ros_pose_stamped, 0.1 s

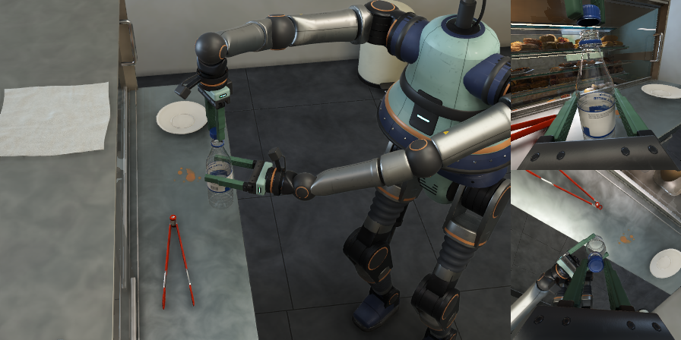R 582 -278 237, 0 1 -100, -20 -98 -1, 30. L 588 -286 113, 49 -87 1, -87 -49 0, 62. Camera 1425 743 1352, -50 -53 -69, -72 70 -1
right_pose: {position: {x: 0.5820, y: -0.2780, z: 0.2370}, orientation: {x: -0.995, y: 0.100, z: -0.001, w: 0.004}}
right_gripper: {position: 0.0304}
left_pose: {position: {x: 0.5875, y: -0.2861, z: 0.1128}, orientation: {x: 0.610, y: -0.354, z: 0.612, w: 0.359}}
left_gripper: {position: 0.0619}

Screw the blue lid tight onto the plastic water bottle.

right_pose: {position: {x: 0.5823, y: -0.2770, z: 0.2340}, orientation: {x: -0.995, y: 0.099, z: -0.001, w: 0.003}}
right_gripper: {position: 0.0212}
left_pose: {position: {x: 0.5877, y: -0.2863, z: 0.1120}, orientation: {x: 0.610, y: -0.355, z: 0.611, w: 0.358}}
left_gripper: {position: 0.0597}
